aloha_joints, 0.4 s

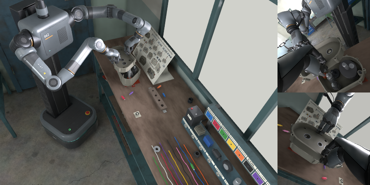R joints 52 14 -56 112 36 -81 33, 451 181 224, 1 3 -100, 58 82 4, 0, tips 17 40 123, 24 55 125, 6 55 124, -14 43 56. L joints 27 74 -14 100 120 -100 -82, 466 334 220, -1 -5 -100, 39 92 -5, 0, tips 17 -38 123, 24 -53 126, 6 -54 124, -14 -43 56. Torso joints 686. Base. Camera 1255 -767 1303, -35 57 -75, 82 57 5
[0.463, 1.295, -0.248, 1.749, 2.092, -1.753, -1.437, 0.00, 0.017, -0.038, 0.123, 0.024, -0.053, 0.126, 0.006, -0.054, 0.124, -0.014, -0.043, 0.056, 0.907, 0.245, -0.983, 1.956, 0.631, -1.420, 0.578, 0.00, 0.017, 0.040, 0.123, 0.024, 0.055, 0.125, 0.006, 0.055, 0.124, -0.014, 0.043, 0.056, 0.686, 0.000, 0.000, 0.000]

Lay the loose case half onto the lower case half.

[0.507, 1.302, -0.279, 1.580, 2.072, -1.842, -1.580, 0.00, 0.023, -0.068, 0.109, 0.022, -0.033, 0.116, 0.006, -0.042, 0.118, -0.013, -0.043, 0.056, 1.080, 0.183, -1.093, 1.783, 0.677, -1.307, 0.693, 0.00, 0.022, 0.066, 0.111, 0.022, 0.033, 0.115, 0.006, 0.043, 0.117, -0.013, 0.043, 0.056, 0.686, 0.000, 0.000, 0.000]
